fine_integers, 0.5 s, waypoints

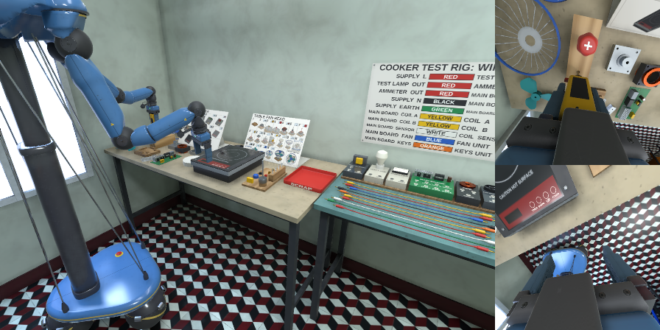R 477 -352 197, 12 12 -99, -1 -99 -12, 94. L 571 543 191, -1 0 -100, 25 -97 0, 46. Base. Camera -65 -1375 612, 57 73 -38, 78 -63 -2
47691,-35203,19674,-30162,266,-1823,9400,57056,54263,19131,-31148,-3939,106,4631,0,0,0

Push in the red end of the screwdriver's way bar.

49633,-20629,19604,-30100,-402,-3768,1116,57637,50747,25356,-30870,-5660,49,3349,-3,3,-2
